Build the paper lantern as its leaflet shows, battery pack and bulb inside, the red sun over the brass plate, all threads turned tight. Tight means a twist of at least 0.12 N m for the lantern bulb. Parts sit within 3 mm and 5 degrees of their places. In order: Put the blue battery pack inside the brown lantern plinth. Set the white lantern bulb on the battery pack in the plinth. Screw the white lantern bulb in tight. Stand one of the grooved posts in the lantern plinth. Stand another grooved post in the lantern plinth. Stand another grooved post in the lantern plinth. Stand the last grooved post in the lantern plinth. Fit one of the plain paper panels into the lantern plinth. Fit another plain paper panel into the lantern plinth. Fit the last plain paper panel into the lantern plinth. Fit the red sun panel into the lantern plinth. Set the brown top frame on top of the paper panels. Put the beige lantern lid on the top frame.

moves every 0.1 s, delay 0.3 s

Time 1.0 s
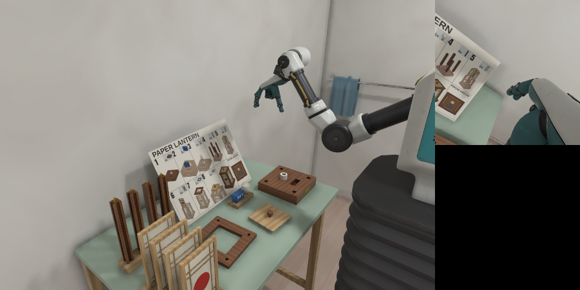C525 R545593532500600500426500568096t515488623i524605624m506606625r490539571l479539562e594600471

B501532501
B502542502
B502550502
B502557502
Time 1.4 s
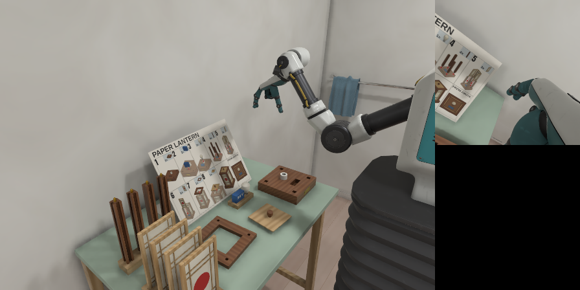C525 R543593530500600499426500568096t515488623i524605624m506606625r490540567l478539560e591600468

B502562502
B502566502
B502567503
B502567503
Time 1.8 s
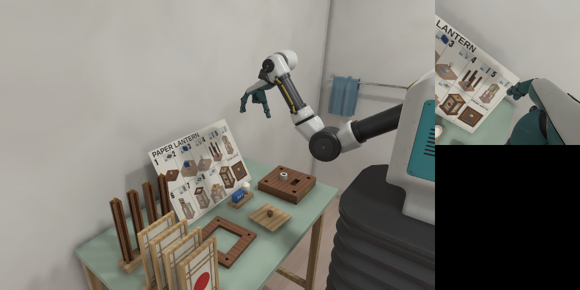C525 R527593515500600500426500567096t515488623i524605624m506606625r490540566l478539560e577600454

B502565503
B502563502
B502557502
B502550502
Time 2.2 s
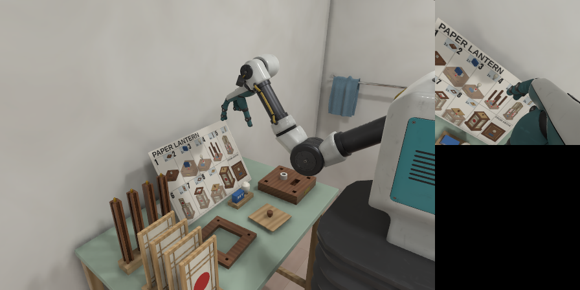C525 R508593495500600500425500567096t515488623i524605624m506606625r490540566l478539560e558600434

B501541501
B501533501
B500521501
B500511501
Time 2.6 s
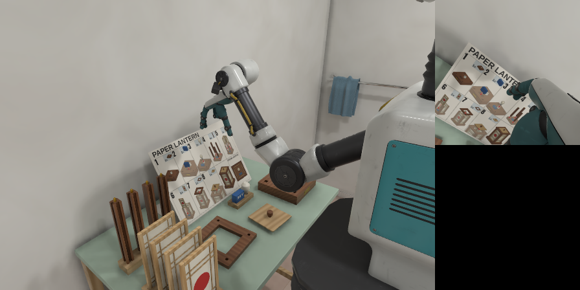C525 R490593477500600500425500566096t515488623i524605624m506606625r490540566l478539560e541600417

hold
hold
hold
hold
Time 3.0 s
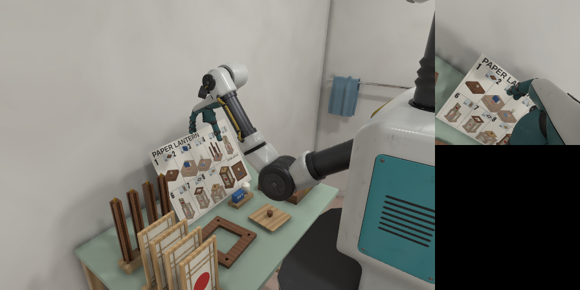C525 R483593469500600500425500566096t515488623i524605624m506606625r490540566l478539560e534600410

hold
hold
hold
hold
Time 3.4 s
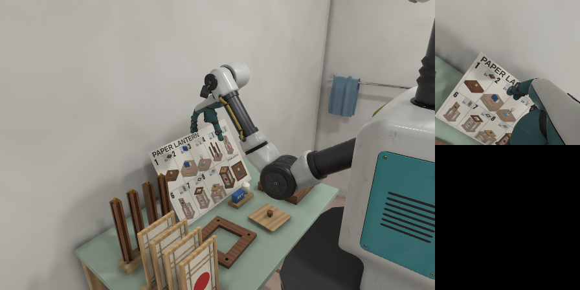C525 R484593471500600500425500566096t515488623i524605624m506606625r490540566l478539560e534600410

R502503500t500502501i500497501m500498500
R504508501t500512501i500485501m500488500
R508517504t500511501
R512525508t500514501i500489500m500488500
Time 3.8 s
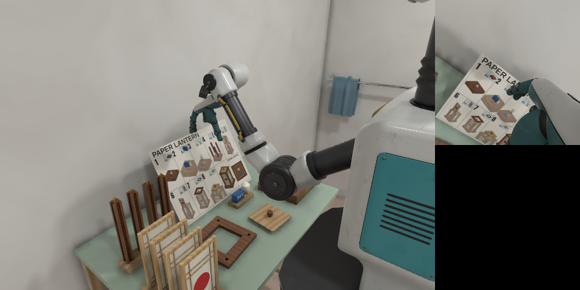C525 R484593470500600500425500566096t515488623i524605624m506606625r490540566l478539560e534600410

R516536511t500512500i500490500m500488500
R519543514t500512500i500489500m500488500
R522548515t500512500i500489500m500488500
R523550516t500511500i500489500m500488500
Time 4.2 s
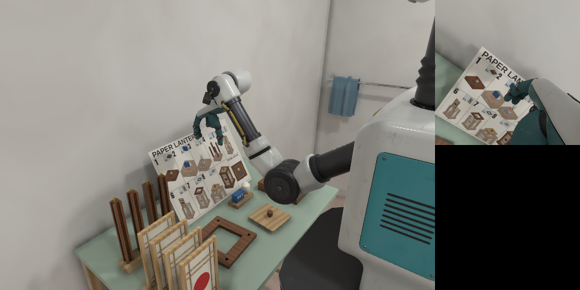C525 R486599472500600500425500566078t515500624i524590626m506594625r490540566l478539560e538604410

R522549516t500510500i500495500m500489500
R522549516t500507500i500494500m500495500
R522548517t500502500m500496500
R524549517t500499500i500498500m500499500
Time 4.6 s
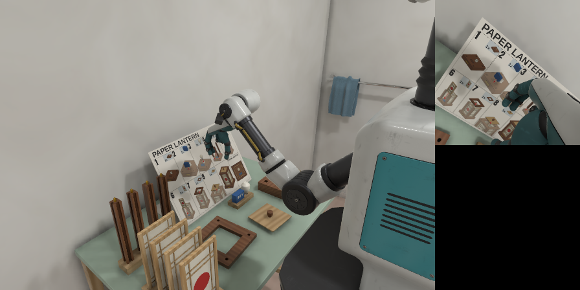C525 R494617478500600500425500566049t515514625i524578626m506579625r490540566l478539560e552614412

R523546516t500506499i500496499m500495499r500500499l501500499
R521544515t500502500i500500499m500499500l501500500
R517538512
R513530509i500502500
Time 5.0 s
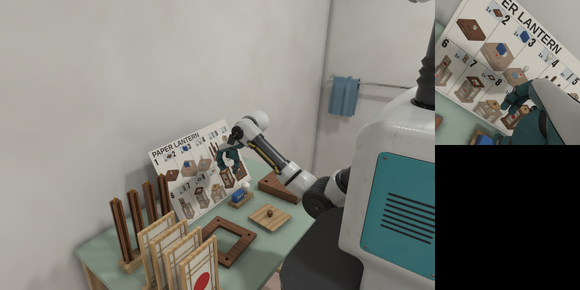C525 R503637485500600499425501566037t515520625i524572626m506572625r490540566l478539560e566621413

R508522504
R503512502
R501505499
Rm500501500
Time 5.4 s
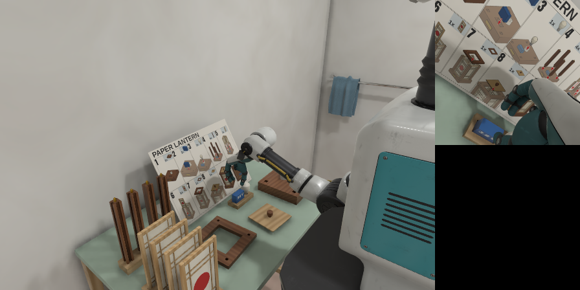C525 R510653490500600499425501566034t515522625i524572625m506571625r490540566l479539559e575623414

R500499498
hold
hold
R500498499
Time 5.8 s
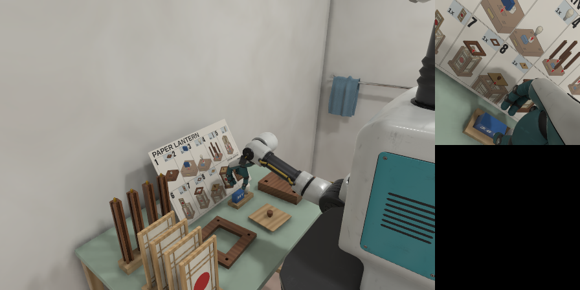C525 R511657491500600500425500566035t515522625i524572625m506571625r490540566l479539559e577624414

hold
R500496498
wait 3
R500501499
R499505499
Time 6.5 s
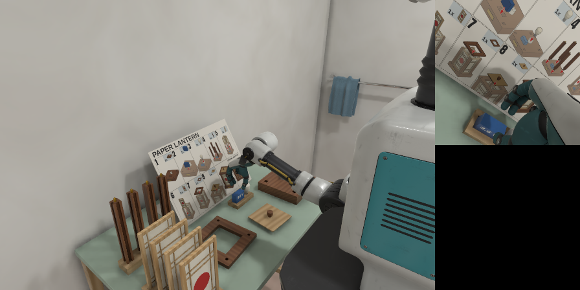C525 R511656491500600500425500566035t515522625i524572625m506572625r490540566l479539559e577624414

R499511499501499500500
R499516499
R500520499
R500519499t500506500i500496501m500495500
R500515499
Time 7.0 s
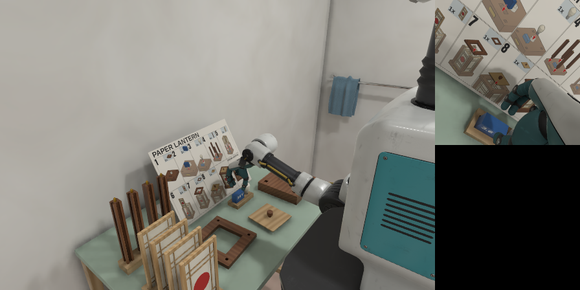C525 R511659491500600500425500566035t515522625i524572625m506572625r490540566l479539559e576624413

R500509499t500506500i500496500m500495500
Rt500505500i500493500m500495500
Rt500505500m500495500
R500498499t500504500i500494500m500495500
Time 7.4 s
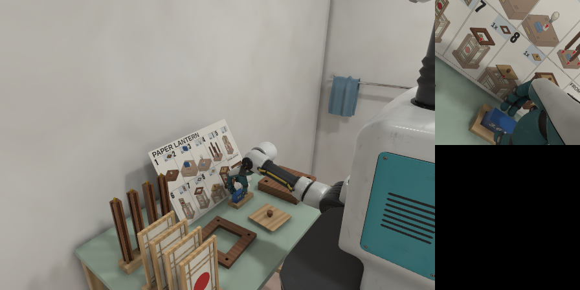C525 R511666491500600500424500565028t515526625i524569626m506569625r490540566l479539559e576624412

Rt500502499i500498499m500499499
Rt501510497i499495498m500496498r500500499l500500499
Rt501518494i499492497m500493496r500500497l500500497
Rt502522492i498489497m500490496
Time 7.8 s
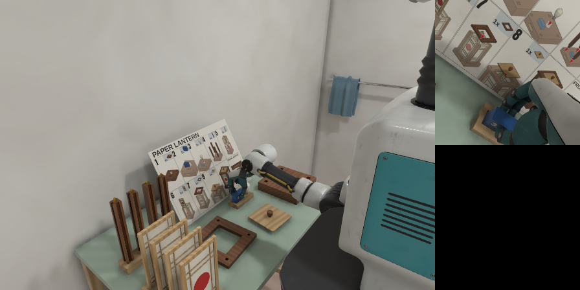C525 R511668491500600500424500565019t515529625i524564626m506564626r490540566l479539559e576624412

Rr500500497
Rr500500497l501501498
Rt502520493i499489496l501501498
Rr500500497l501501498
R500496498r500500497l500500498
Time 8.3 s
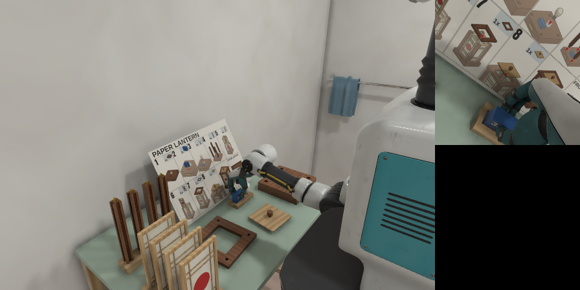C525 R511668491500600500424500565017t515532624i523563626m507564625r490540563l479539557e576624412

R500493498
R500487499r500501497l500500498
R500481499
R502472496
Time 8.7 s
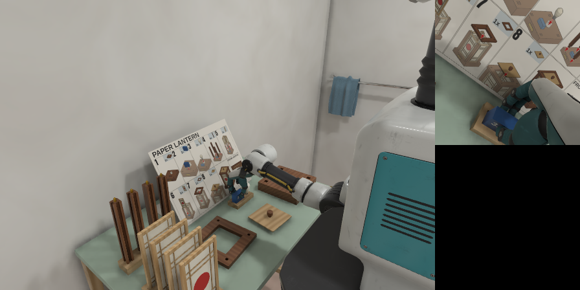C525 R511668491500600500424500565017t515532624i524563625m507564625r490540560l479540554e576624412

R504464489r500501499l500501499
R515462485
R532467486500500501500
R549476494m499490496r499502499l500501499
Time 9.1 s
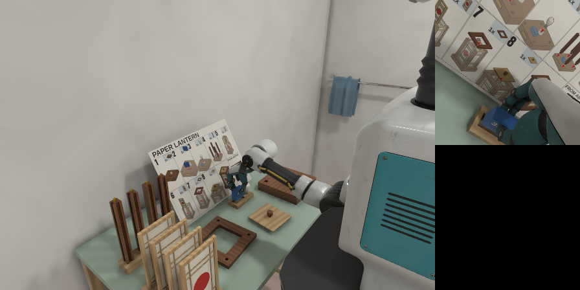C525 R511662491500600500424500565017t515532624i524563625m507564625r490541557l479540552e577624412

R558486506
R559493517500500500500
R559498523
R556500525
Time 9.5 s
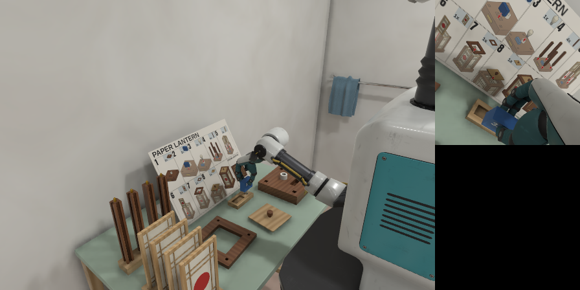C525 R521650487499600501425498566017t515532624i524563625m507564625r490542556l478541551e590626413

R555502526
R554504526
R552507526
R547510525
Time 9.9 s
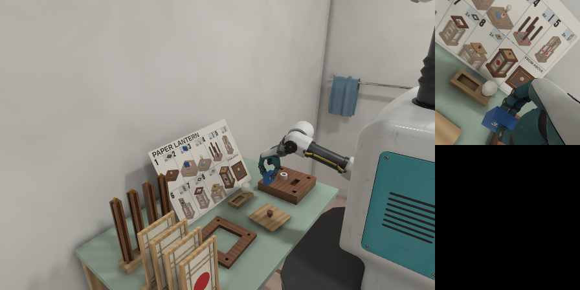C525 R544649495499600501424498566017t515532624i524563625m506564625r490543556l478542551e619615423

R538512521
R527513515
R515511508501500500500
R506508502
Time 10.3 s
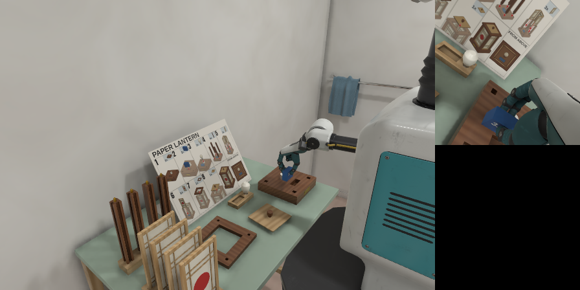C525 R564652505499600501424498566017t515532624i524563625m506564625r490543556l478542551e637597429

R501503499
hold
hold
Rt503520493
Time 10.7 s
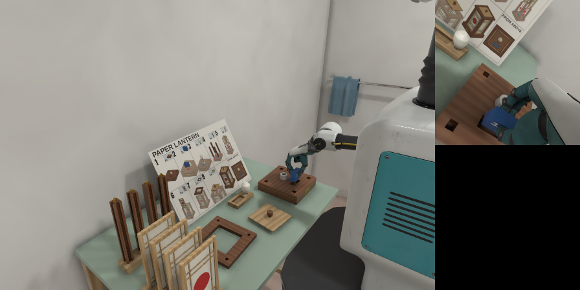C525 R572657510498600502424498566017t515532624i524563625m506564625r490543556l478542551e639595430

hold
R500501500
R499503500499501499500
R499505500
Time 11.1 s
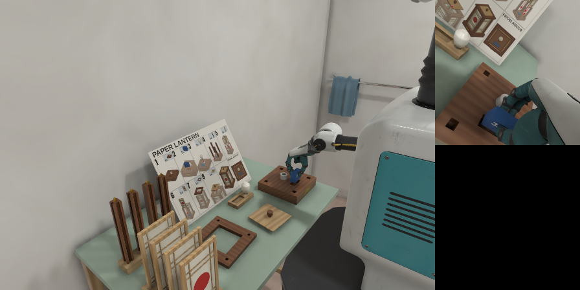C525 R572657510499600502425498566017t515532624i524563625m506564625r490543556l478542551e639595430

R498504499500501499500
R500504499
R500504499
R500505499
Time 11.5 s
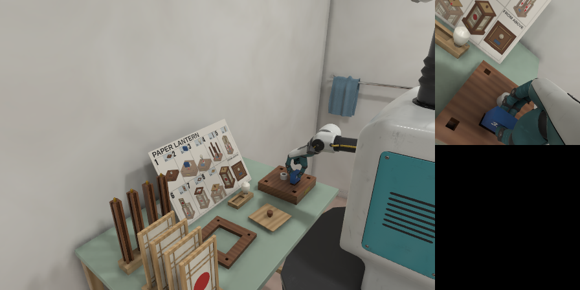C525 R572659510499600501425499566017t516532624i524563625m506564625r490543556l478542551e637597429

R499505499
R499504499
R499504499
R499505499
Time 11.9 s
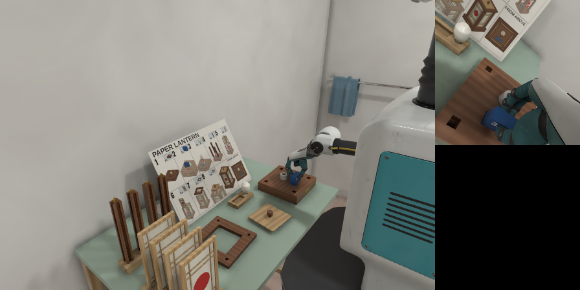C525 R572661510500600501425499567017t516532624i524563625m506564625r490543556l478542551e636599428

R499505499
R500504499
R500503498
R500502499
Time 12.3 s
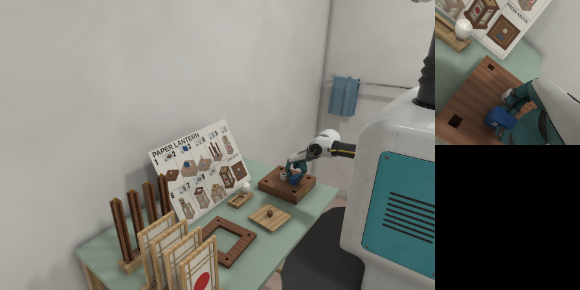C525 R572664510500600501425499567017t516532624i524563625m506564625r490543556l478542551e634601428

R499502499
R499503499
R500498499
R500498499
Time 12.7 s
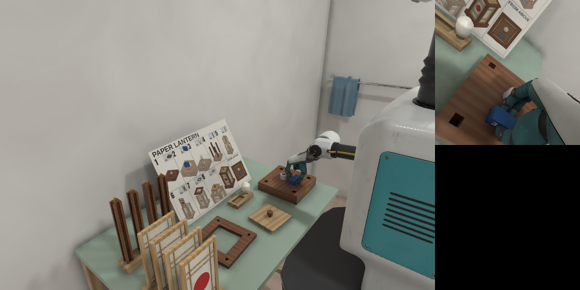C525 R572665510500600502425499566017t516532624i524563625m506563625r490543556l478542551e633603427

hold
hold
hold
hold
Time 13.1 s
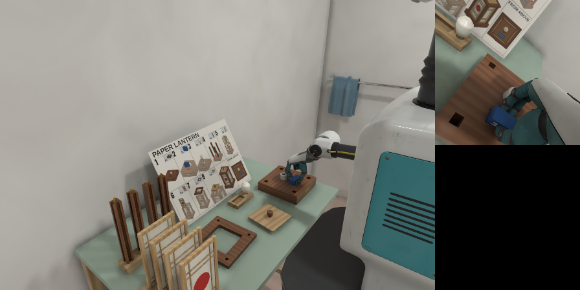C525 R572665510500600501425499567017t516532624i524563625m506563625r490543556l478542551e633602427

Rt502513496i498493498m500494498
Rt500503499i500498499m500498499
Rt500498500i500502500m500502500
Rt500497500i501504500m500504500
Rt500493500i500507500m500507500r500500501l500500501
Rt500491500i500507500m500507500r500498504l500498504
Rt500494500r500499503l500499503
Ri499502500m500505501r500498506l501499504
